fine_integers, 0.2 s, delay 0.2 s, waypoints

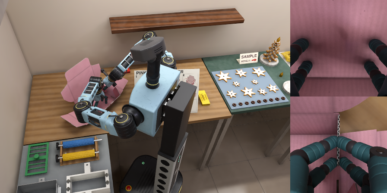R 495 -187 76, 56 -7 -83, -12 -99 0, 0, tips 19 -6 130, 19 3 127, -19 7 132, -19 -9 130. L 457 -60 17, 0 0 -100, -13 -99 0, 81, tips 19 49 131, 19 -48 131, -19 -48 131, -19 48 131. Base. Camera -310 832 1351, 29 -61 -73, -89 -46 3
49487,-18699,7622,29655,-1833,9163,0,1856,-586,12969,1857,327,12700,-1857,728,13181,-1857,-920,13039,45695,-6028,1661,-31343,2017,-18,8091,1859,4871,13120,1857,-4841,13136,-1857,-4849,13134,-1857,4786,13118,0,0,0

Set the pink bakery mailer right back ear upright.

48976,-18716,7212,29661,-1855,9073,0,1869,136,12634,1857,-142,12475,-1857,128,12881,-1857,288,12525,45704,-6024,1084,-31340,2035,-45,4764,1858,2823,11297,1857,-2878,11299,-1857,-2898,11396,-1857,2843,11282,-12,39,0
